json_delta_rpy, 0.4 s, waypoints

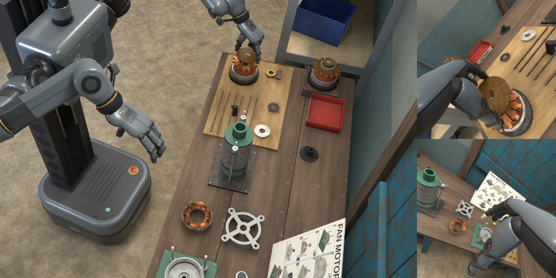R 477 -288 1185, 0 0 -100, 100 0 0, 96, tips 17 -13 122, 29 106 123, 6 107 125, -18 107 121. L 542 420 935, 0 0 -100, -99 16 0, 58, tips 17 4 124, 28 -95 126, 6 -45 63, -14 -43 56. Base. Camera 877 -877 2143, -20 56 -80, 91 41 5

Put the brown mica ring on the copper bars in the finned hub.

{"right": {"position": {"x": 0.7, "y": -0.5, "z": -0.5}}, "left": {"position": {"x": -4.5, "y": 8.3, "z": -5.6}, "rotation": {"roll": 0.1, "pitch": 0.2, "yaw": 0.0}, "grip": 0.44, "thumb": {"thumb_x": 1.2, "thumb_y": -9.3, "thumb_z": 1.8}, "index": {"index_x": -1.0, "index_y": 8.9, "index_z": 1.1}, "middle": {"middle_x": 0.0, "middle_y": -0.1, "middle_z": 0.0}, "ring": {"ring_x": 0.2, "ring_y": -0.1, "ring_z": 0.0}}}
